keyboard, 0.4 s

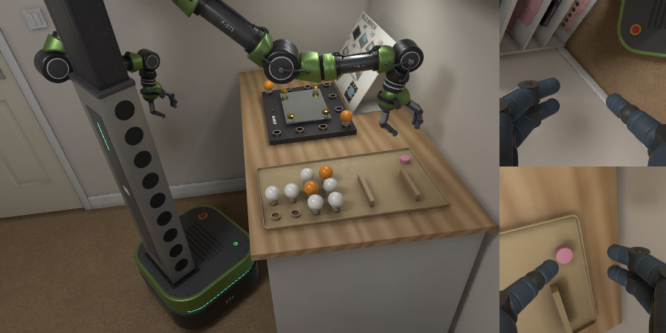R 404 675 1007, 39 92 -2, 92 -39 -2, 48, tips 0 -33 146, 12 32 146, -12 32 147. L -451 752 1447, 29 92 25, -70 39 -60, 46, tips 0 32 145, 12 -31 147, -12 -30 147. Base. Camera 1594, -7 61 79, 99 12 0

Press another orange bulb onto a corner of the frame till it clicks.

R> a82 s53 k13 q23 j2
